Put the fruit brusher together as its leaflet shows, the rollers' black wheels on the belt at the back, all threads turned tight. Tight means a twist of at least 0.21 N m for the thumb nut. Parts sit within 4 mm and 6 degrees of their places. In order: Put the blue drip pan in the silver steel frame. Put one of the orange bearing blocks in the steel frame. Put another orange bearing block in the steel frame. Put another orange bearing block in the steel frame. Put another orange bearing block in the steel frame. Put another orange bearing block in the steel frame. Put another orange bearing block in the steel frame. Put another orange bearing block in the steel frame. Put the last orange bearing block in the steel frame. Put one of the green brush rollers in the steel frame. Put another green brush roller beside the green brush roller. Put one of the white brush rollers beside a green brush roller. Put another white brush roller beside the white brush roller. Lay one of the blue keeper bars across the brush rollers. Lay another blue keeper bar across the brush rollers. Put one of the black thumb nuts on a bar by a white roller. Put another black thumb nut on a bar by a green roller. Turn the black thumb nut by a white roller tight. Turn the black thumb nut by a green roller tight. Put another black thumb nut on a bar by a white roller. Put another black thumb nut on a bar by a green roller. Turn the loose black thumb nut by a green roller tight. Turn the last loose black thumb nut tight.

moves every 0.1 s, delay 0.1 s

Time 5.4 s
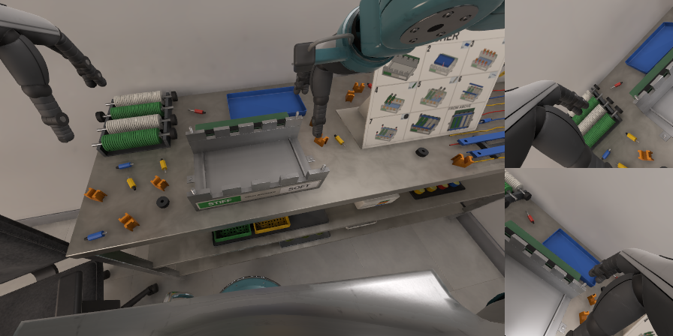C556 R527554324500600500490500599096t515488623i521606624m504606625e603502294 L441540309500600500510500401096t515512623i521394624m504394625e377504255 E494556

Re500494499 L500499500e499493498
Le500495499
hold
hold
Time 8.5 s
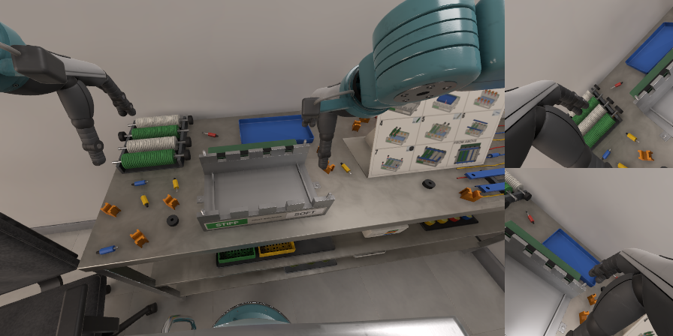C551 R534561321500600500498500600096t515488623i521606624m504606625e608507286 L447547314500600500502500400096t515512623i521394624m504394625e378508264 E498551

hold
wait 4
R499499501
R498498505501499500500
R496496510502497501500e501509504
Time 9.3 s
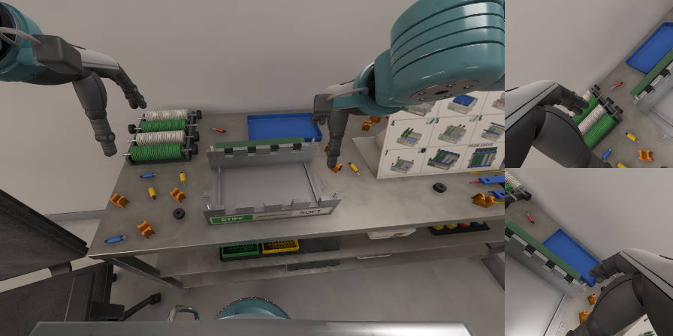C551 R536560321500600500500500600096t515488623i521606624m504606625e609506283 L449546315500600500500500400096t515512623i521394624m504394625e379508268 E500552

R494493515503495501500e500518508
R493491522503495501500e498520510
R494490527504495501500e497525511 Le500500500
R498490531505495502500e498531510
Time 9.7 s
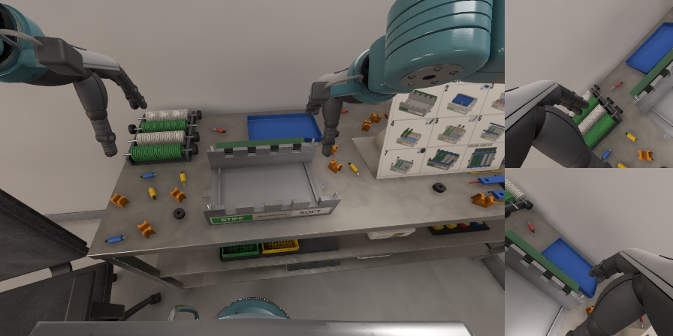C551 R534558327499600503494496600096t515488623i521606624m504606625e608512286 L449547315500600500500500400096t515512623i521394624m504394625e379508268 E500552

R504491534505496502500e498535509
R512495536e499538507
R520500537502500501500e499539504
R528506536501502500500e499541501
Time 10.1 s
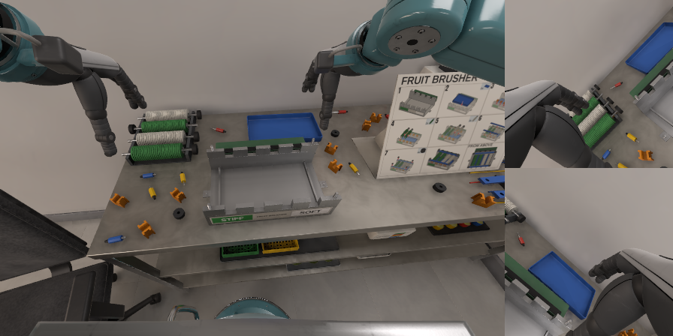C551 R536554342496600509489491599096t515488623i521606624m504606625e608527290 L449547315500600500500500400096t515512623i521394624m504394625e379508268 E500552

R535513533499504499500e500540498
R539518528498505499500e499537496
R541522521497505498500e500533494
R538524515496505498500e500528493
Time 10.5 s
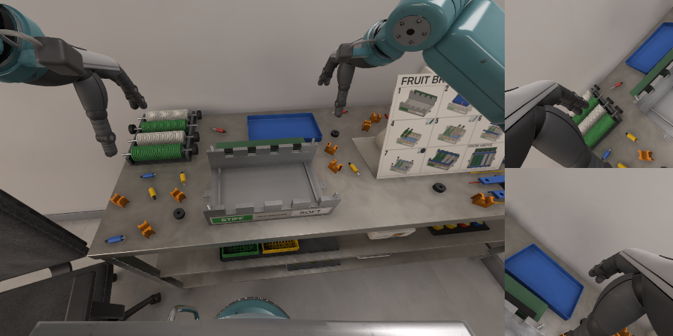C551 R550559356497600507494493600096t515488623i521606624m504606625e607544290 L449547315500600500500500400096t515512623i521394624m504394625e379508268 E500552

R533523510496504498500e500522493
R525518506496503498500e500516494
R516511503497502499500e500510497
R507505501
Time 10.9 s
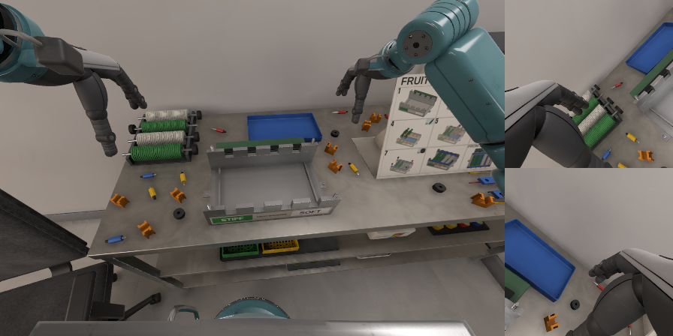C551 R565569361500600501499499600096t515488623i521606624m504606625e607554287 L449547316500600500500500400096t515512623i521394624m504394625e379508268 E500552

hold
hold
hold
hold
B501500506
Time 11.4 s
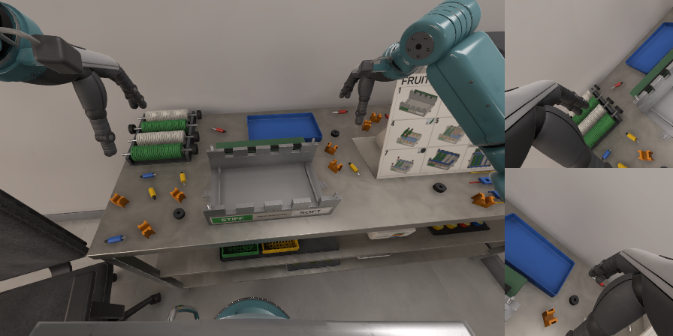C551 R567569361500600500500500600096t515488623i521606624m504606625e608555287 L449546315500600500500500400096t515512623i521394624m504394625e379508268 E500552

B505501519
B509501534
B512502548
B514503559
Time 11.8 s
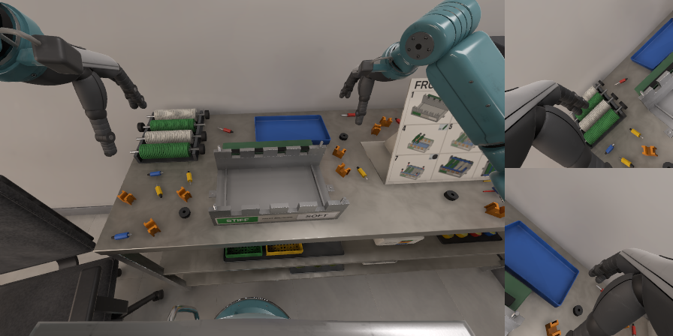C551 R566569361500600500500500600096t515488623i521606624m504606625e608555287 L449546315500600500500500400096t515512623i521394624m504394625e379508268 E500552

B516503565
R499500500 B517503566
B516503563
B513503556
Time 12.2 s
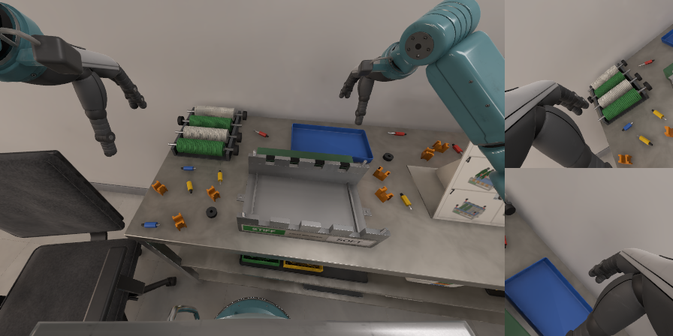C551 R566569361500600500500500600096t515488623i521606624m504606625e608555287 L449546315500600500500500400096t515512623i521394624m504394625e379508268 E500552

B511502545
B508501531
B503500515
hold
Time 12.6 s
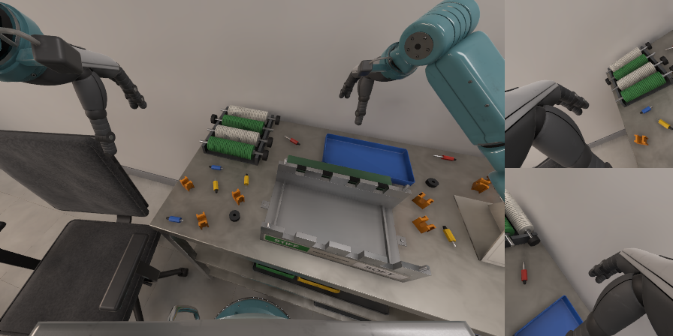C551 R566570361500600500500500600096t515488623i521606624m504606625e608555287 L449547315500600500500500400096t515512623i521394624m504394625e380508267 E500552

hold
hold
hold
hold
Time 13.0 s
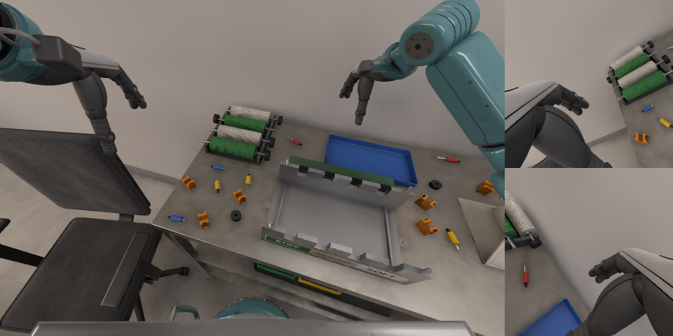C551 R566570361500600500500500600096t515488623i521606624m504606625e608555287 L449546315500600500500500400096t515512623i521394624m504394625e379508268 E500552

hold
R500506501500494500500t500504501i500497501m500496500
R500514503500487500500t500509501i500491501m500491500
R501523505500480500500t500510501i500489501m500488500
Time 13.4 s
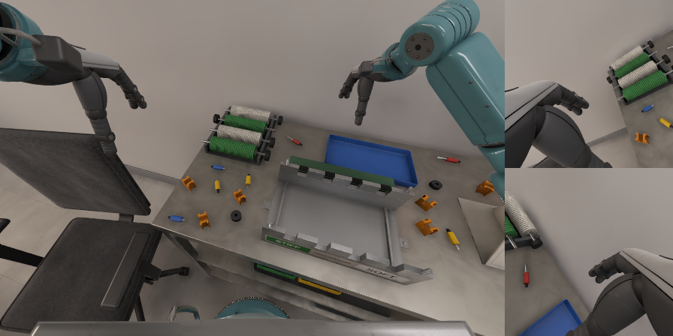C551 R566570361500600500497500600096t515489623i521605624m504605625e608555286 L449546315500600500500500400096t515512623i521394624m504394625e379508268 E500552

R502528506500475500500t500512500i500488500m500488500
R502530506500473500500t500512500i500489500m500488500
R501531506500472500500t500512500i500489500m500488500
R500531507501472500500t500513500i500489500m500488500
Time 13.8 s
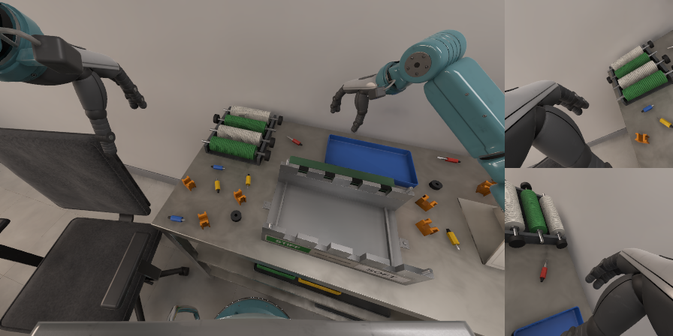C551 R567580363500600499468501595075t515502624i521591626m504592625e609559283 L449546315500600500500500400096t515512623i521394624m504394625e379508268 E500552

R501531507501472500500t500512500i500489500m500488500
R502531507500471500500t500510500i500488500m500488500
R501531506500471500500t500509500i500495500m500495500
R501530506501472500500t500502500i500494500m500495500
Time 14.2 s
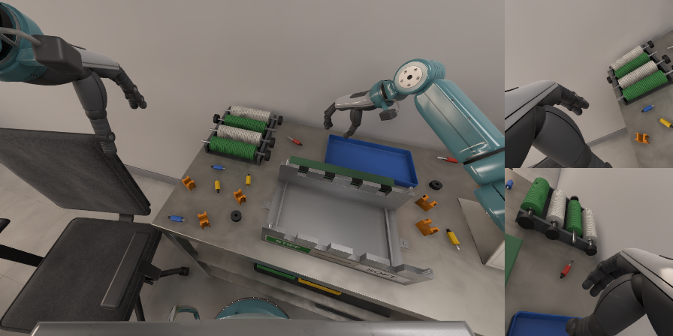C551 R567595366500600499428500569042t515518624i521575626m504575625e605562285 L449546315500600500500500400096t515512623i521394624m504394625e379508268 E500552

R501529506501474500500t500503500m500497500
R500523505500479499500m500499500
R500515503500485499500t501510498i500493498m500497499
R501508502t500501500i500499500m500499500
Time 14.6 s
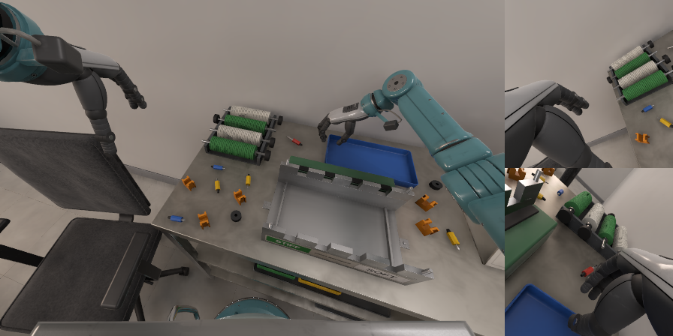C551 R567607369499600500408500538033t515522625i521570626m504570625e595561293 L449546315500600500500500400096t515512623i521394624m504394625e379508268 E500552

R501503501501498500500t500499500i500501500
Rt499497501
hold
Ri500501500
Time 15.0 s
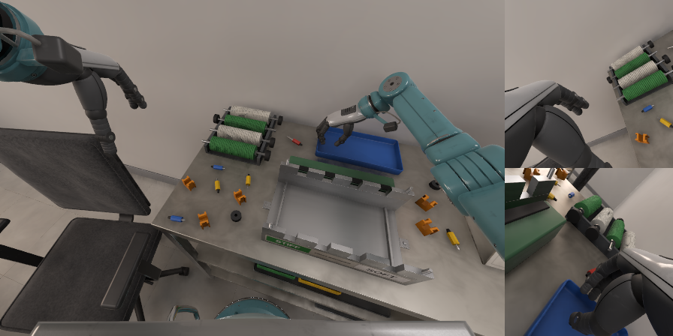C551 R567609369499600500405499532029t515524624i521568625m504569625e592560294 L449546315500600500500500400096t515512623i521394624m504394625e379508268 E500552

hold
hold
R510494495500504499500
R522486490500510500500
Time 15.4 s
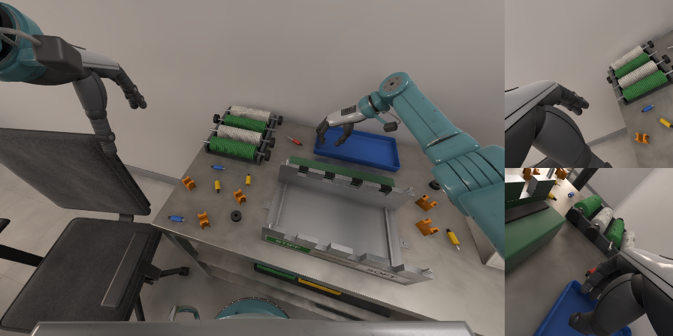C551 R568609369500600500405499532030t515524625i521569625m504569625e592560294 L449546315500600500500500400096t515512623i521394624m504394625e379508268 E500552

R533480486500515500500
R538476483500517500500
R532479485499515500500
R523485490499511501500
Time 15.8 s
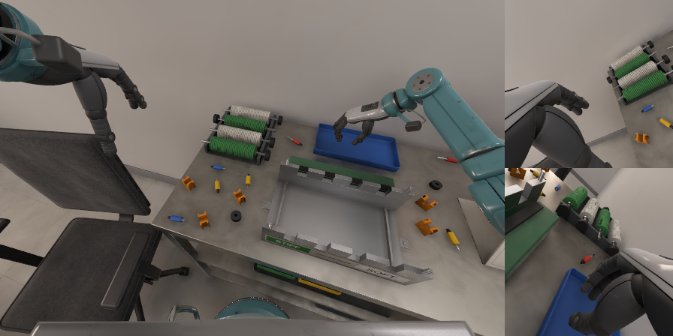C551 R580601364500600501413500550030t515524625i521569625m504569625e607561284 L449546315500600500500500400096t515512623i521394624m504394625e379508268 E500552

R512493495
R504497499500501500500
R500500500
hold
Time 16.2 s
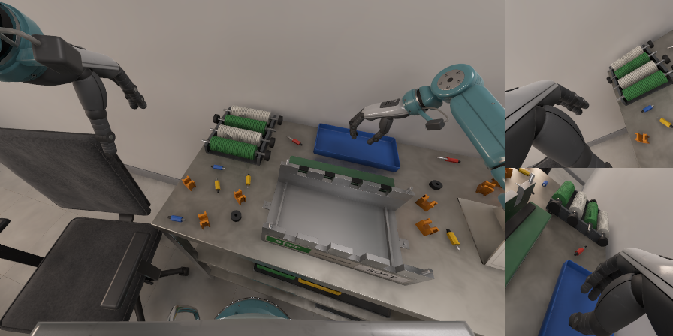C551 R586597361500600500419500558030t515524625i521569625m504569625e612561280 L449546315500600500500500400096t515512623i521394624m504394625e379508268 E500552

hold
hold
B500500504
B500500517
B500500535
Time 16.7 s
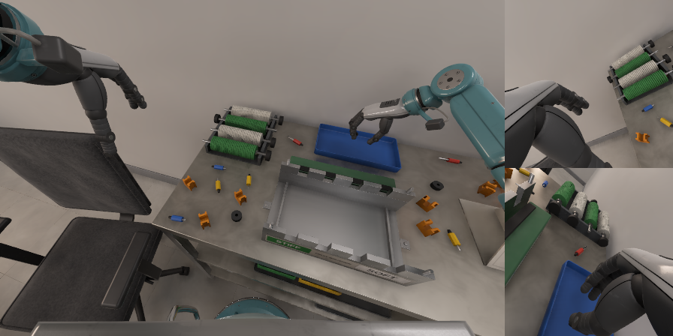C551 R586597361500600500419500558030t515524625i521569625m504569625e612561279 L449546315500600500500500400096t515512623i521394624m504394625e379508268 E500552

B500500550
B500500558
B500499561
B500499557
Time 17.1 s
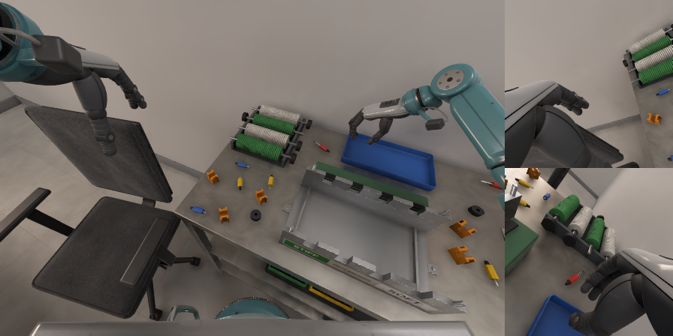C551 R586597361500600500419500558030t515524625i521569625m504569625e613561277 L449546315500600500500500400096t515512623i521394624m504394625e381508270 E500552

B500500548
B500500533
B500500515
hold
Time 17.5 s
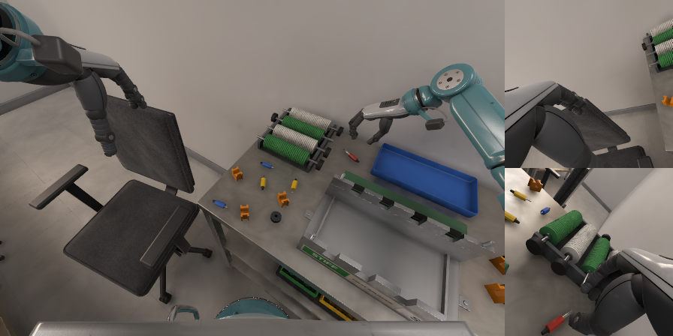C551 R586597361500600500419500558030t515524625i521569625m504569625e613561279 L449547315500600500500500400096t515512623i521394624m504394625e380508268 E500552

hold
hold
hold
hold
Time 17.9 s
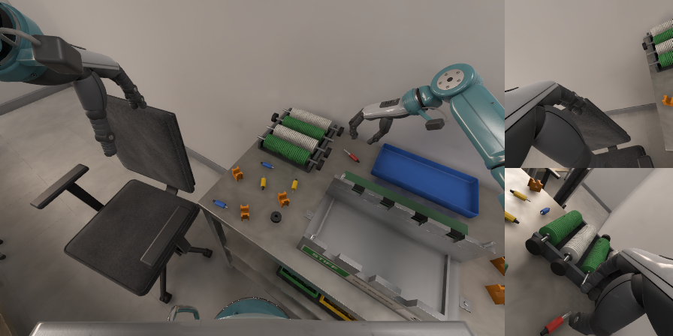C551 R586597361500600500419500558030t515524625i521569625m504569625e612561280 L449546315500600500500500400096t515512623i521394624m504394625e379508268 E500552

hold
R512506500
R526514500
R539521499
R545524499
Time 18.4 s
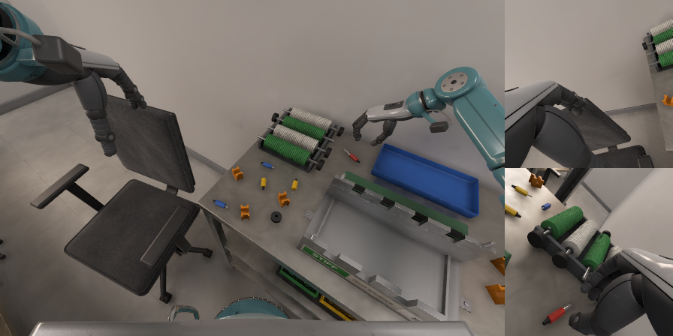C551 R592600361500600500419500558030t515524625i521569625m504569625e612561280 L449546315500600500500500400096t515512623i521394624m504394625e379508268 E500552

R540521500
R528515500
R514507500
hold
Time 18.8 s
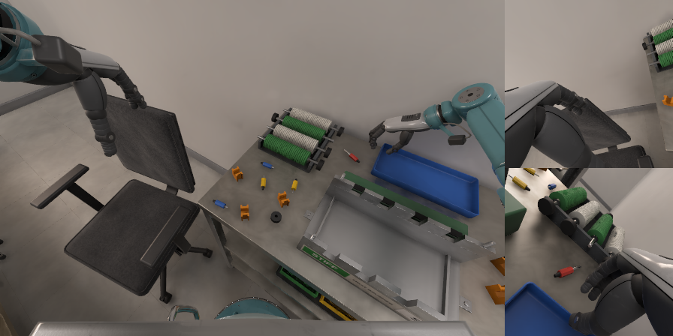C551 R607608360499600500419499558030t515524625i521569625m504569625e611559282 L449546315500600500500500400096t515512623i521394624m504394625e379508268 E500552

hold
hold
R500509499
R500518498
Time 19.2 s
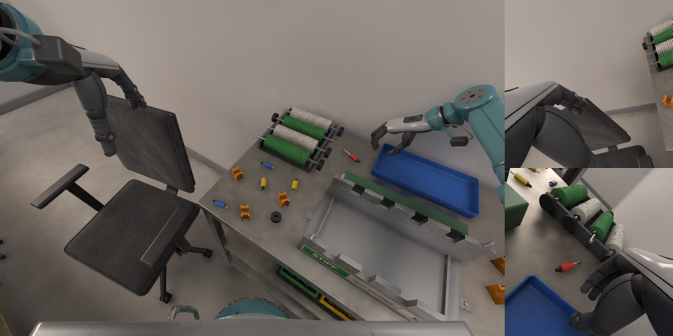C551 R609609360500600500419500558030t515524625i521569625m504569625e611559282 L449546315500600500500500400096t515512623i521394624m504394625e379508268 E500552

R500521498
R500518499t500504500i500498500m500497500
R500510500t500506500i500495500m500495500
R500503500t500506500m500495500
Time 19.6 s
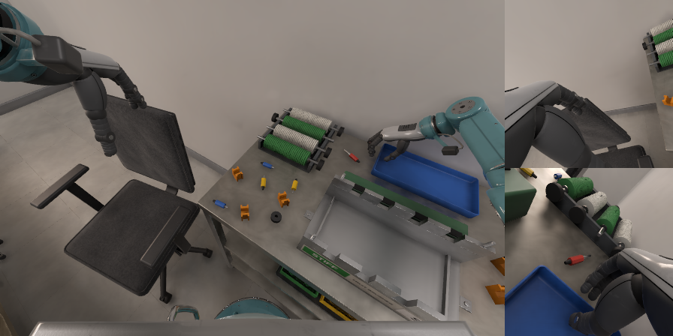C551 R609617360500600500419500558029t515525625i521569625m504569625e609562282 L449546315500600500500500400096t515512623i521394624m504394625e379508268 E500552

Rt500505500i500495500m500495500
Rt500505500i500495500m500495500
Rt500505500i500495500m500495500
Rt500505500i500495500m500495500
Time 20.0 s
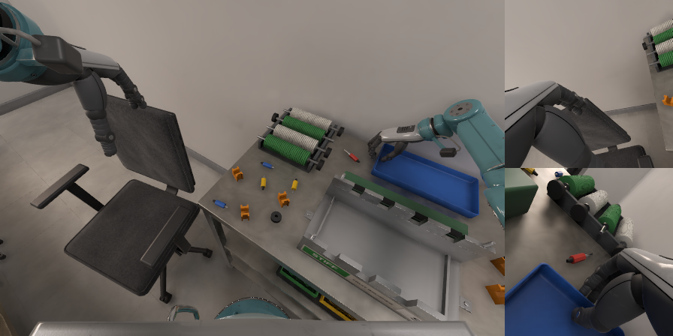C551 R609618360500600500419500558017t515531625i521564625m504563625e609562282 L449546315500600500500500400096t515512623i521394624m504394625e379508268 E500552

Rt500505500i500495500m500495500
Rt500506500i500495500m500495500
Rt500506500i500495500m500494500
R500499500t500505500i500494500m500497500
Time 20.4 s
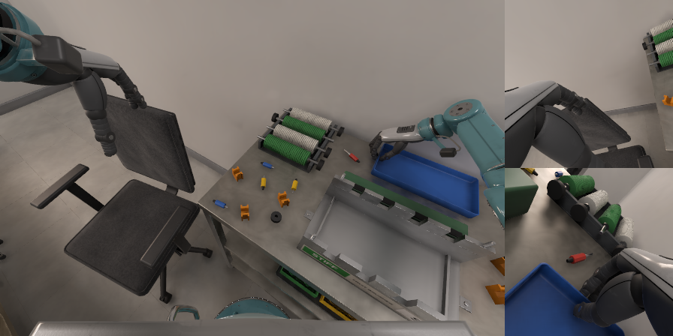C551 R609618360500600500419500558003t515538625i521557626m504556626e609562282 L449546315500600500500500400096t515512623i521394624m504394625e379508268 E500552

R500491500498500497500t500505498i500497499m500498499
R499483501496500494500t501513495i499494497m500496497
R499478501495500493500t502520492i499490495m500494497
R499477501495500492500t502521491i499488494m500494496
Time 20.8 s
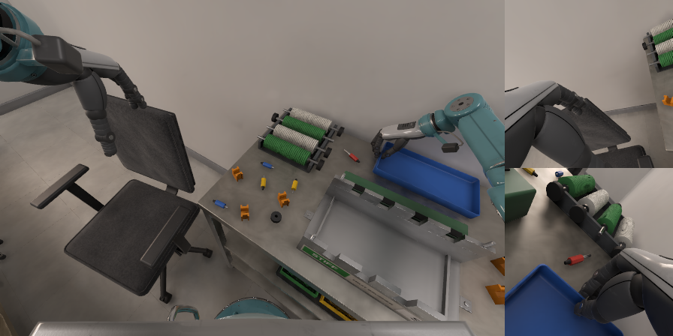C551 R609614360504600497419505558000t515540625i521554626m504554626e609560282 L449546315500600500500500400096t515512623i521394624m504394625e379508268 E500552

R499477501494500492500i499488495m501493497
R498477501494500493500t502521491
R496475499494500492500
R494472497494500491500m500493497
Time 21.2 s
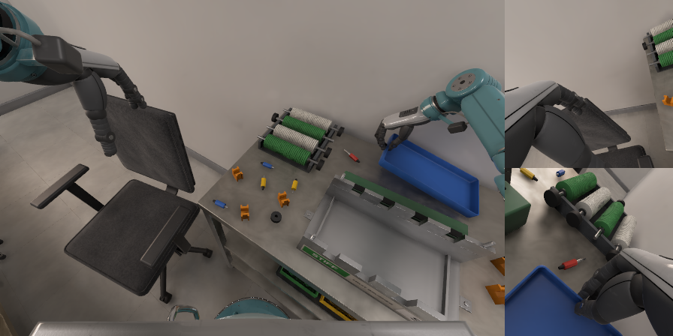C551 R609604360515598489420519557000t515540625i521554625m505554625e609555285 L449546315500600500500500400096t515512623i521394624m504394625e379508268 E500552

R489471491493500491500
R483471485493500491500e507490496
R475473477495500493500
R468477470496500495500
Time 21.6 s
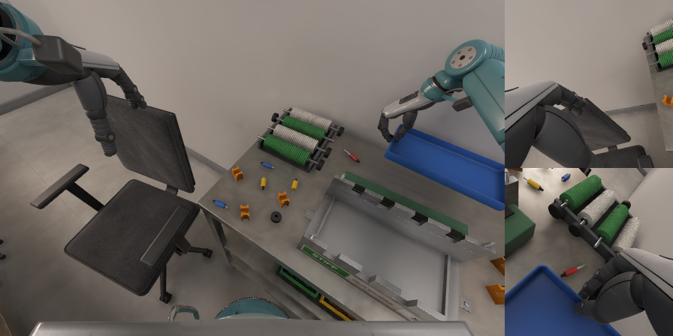C551 R606594357526595481423532555000t515540625i520554625m504554625e610551286 L449546315500600500500500400096t515512623i521394624m504394625e379508268 E500552

R461483463
R457486459
R455488456
R455488456499499500500
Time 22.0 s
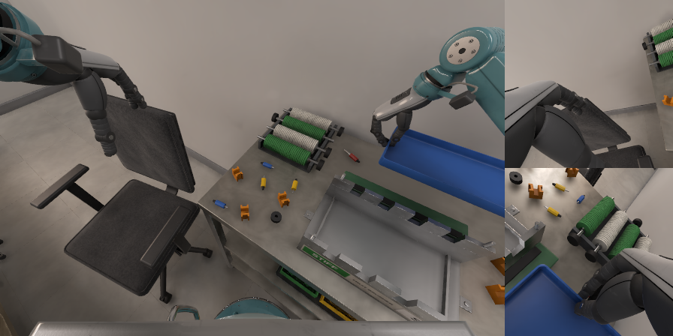C551 R589584341532592478425539554000t515540625i520554625m504554625e617552278 L449546315500600500500500400096t515512623i521394624m504394625e379508267 E500552

R455488456
R455488456e502496499
R455488456e501492503
R456491457e498491507
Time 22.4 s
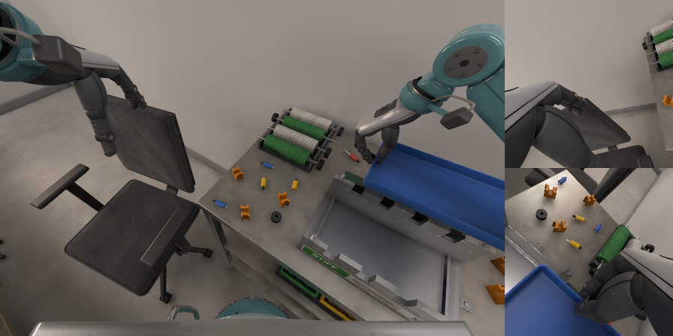C551 R572579324533592479425539553000t515540625i520554625m504554625e619553275 L449546315500600500500500400096t515512623i521394624m504394625e379508268 E500552

R459506461e496497507
R464521467e493507506
R478528479
R490527491
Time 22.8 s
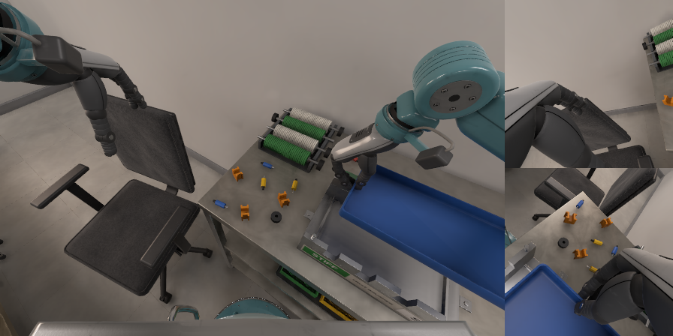C551 R554580307533592479425539553000t515540625i520554625m504554625e618552278 L449546315500600500500500400096t515512623i521394624m504394625e379508268 E500552

R497517498
R499506500499499500500
hold
R500499500
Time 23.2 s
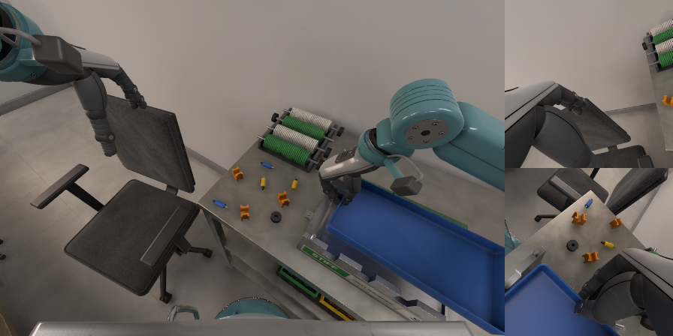C551 R550589303532592478425539553000t515540625i520554625m504553625e617556277 L449546315500600500500500400096t515512623i521394624m504394625e379508268 E500552

hold
hold
R500499500500499500500
R500499500500498501500
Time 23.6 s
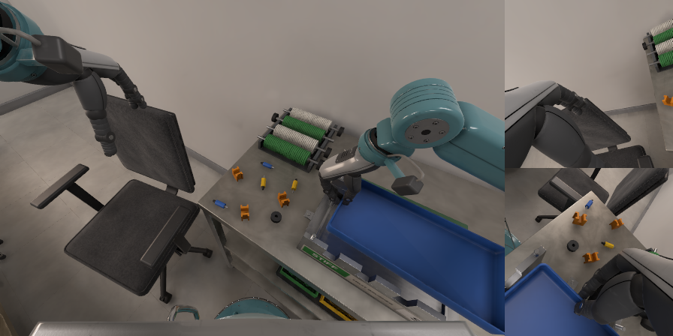C551 R550589303532592478424539552000t515540625i520554625m504553625e617556276 L449546315500600500500500400096t515512623i521394624m504394625e379508268 E500552

R500499500500498501500
R501499500500498501500
R501498500500498501500
R501499500500498501500
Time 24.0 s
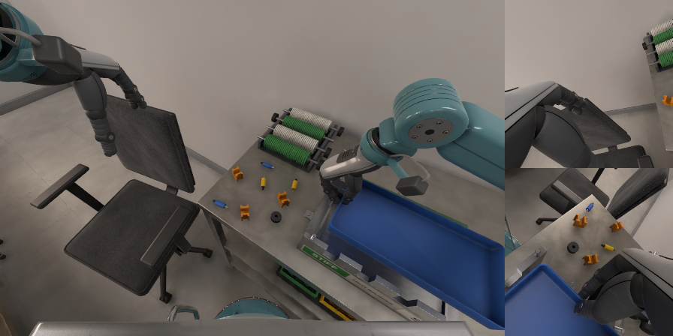C551 R550588303531593480422537550000t515540625i520554625m504553625e618555275 L449546315500600500500500400096t515512623i521394624m504394625e379508268 E500552

R500499500500498501500
R500499500500498501500
hold
Rt500522491m500494497
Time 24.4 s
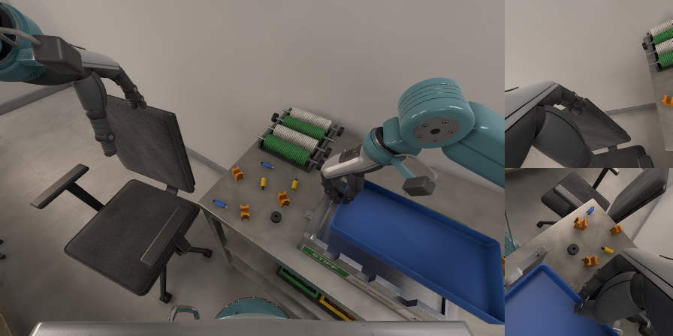C551 R550588303529594481419535548000t515540625i520554625m504553625e619555274 L449546315500600500500500400096t515512623i521394624m504394625e379508268 E500552

hold
hold
R500502499500500500500
R500505499500501500500
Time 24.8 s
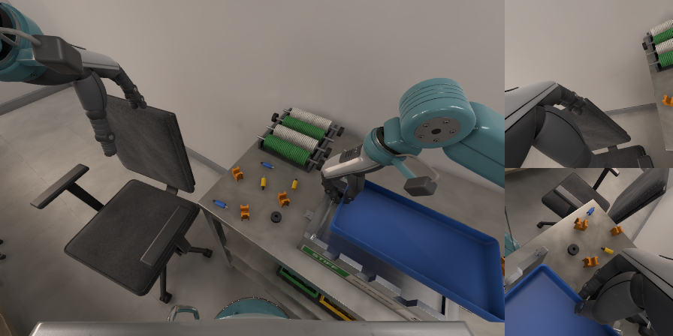C551 R550588303529594481419535548000t515540625i520554625m504554625e619555274 L449546315500600500500500400096t515512623i521394624m504394625e379508268 E500552

R501510499
R501517500
R500524500
R500527500
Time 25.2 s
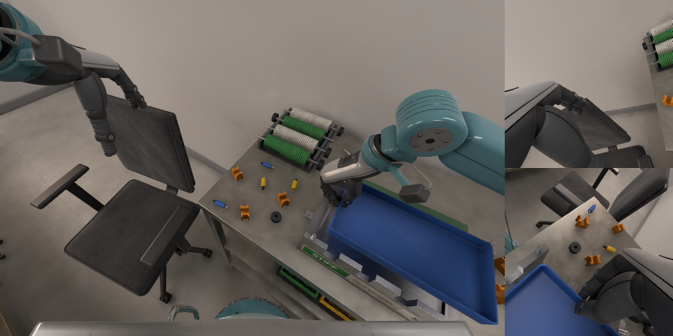C551 R551593303528594481419534549000t515540625i520554625m504554625e620557272 L449546315500600500500500400096t515512623i521394624m504394625e379508268 E500552

R500528500
R500527500
R500523500
R500517500
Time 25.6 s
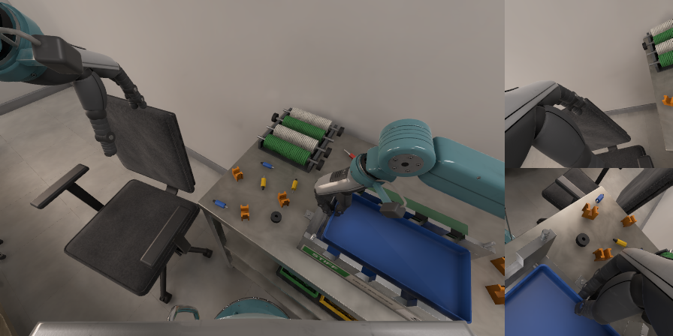C551 R551605303528594481420534549000t515540625i520554625m504554625e620562269 L449546315500600500500500400096t515512623i521394624m504394625e379508268 E500552

R500508500
hold
hold
R499500500
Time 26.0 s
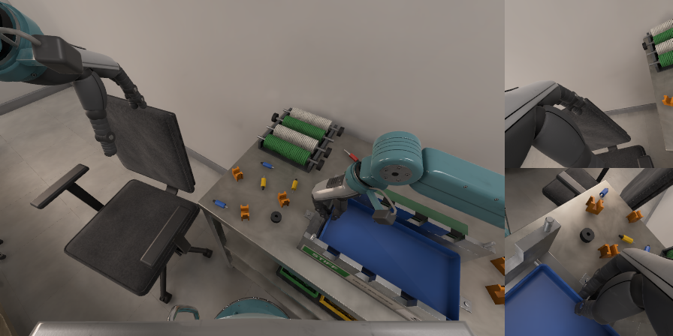C551 R551609303528594481419534549000t515540625i520554625m504554625e620563268 L449546315500600500500500400096t515512623i521394624m504394625e379508268 E500552

R499501500499500499500
R499502500498500499500
R500502501
R500504501
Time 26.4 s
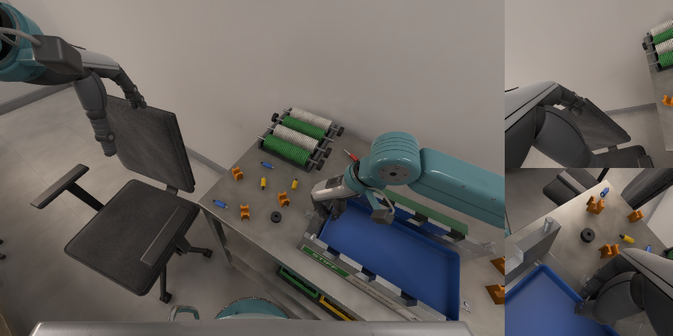C551 R550610303529594480420535548000t515540625i520554625m504554625e619564268 L449546315500600500500500400096t515512623i521394624m504394625e379508268 E500552

R500505500
R500504499
R500504500
R500505500
